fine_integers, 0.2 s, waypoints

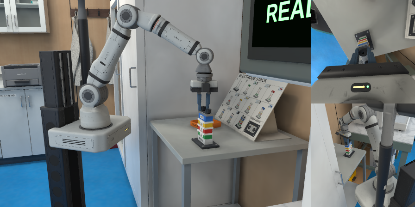R 584 43 158, -1 -1 -100, 94 35 -1, 23. Base. Camera 776 -1106 430, -33 92 -21, 94 34 -2
58378,4300,15846,-17922,-25751,179,2278,0,0,0

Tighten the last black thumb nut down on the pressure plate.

58394,4313,15850,-18638,-25234,191,3627,-2,3,5
